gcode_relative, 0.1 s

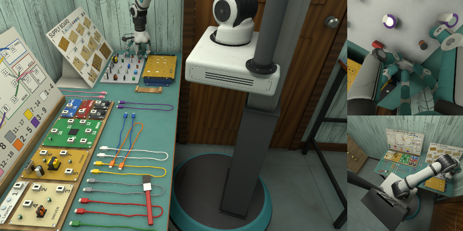R 577 -330 804, 1 0 -100, -3 -100 0, 30, tips 0 -23 146, 74 -24 147, 15 19 146, -13 18 146, -21 -7 146. Base. Camera -31 914 1461, 24 -74 -62, -95 -32 1

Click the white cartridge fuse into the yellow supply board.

G91 G1 X-0.8 Y0.2 Z6.0 A0.0 B0.0 C0.0 S14.9
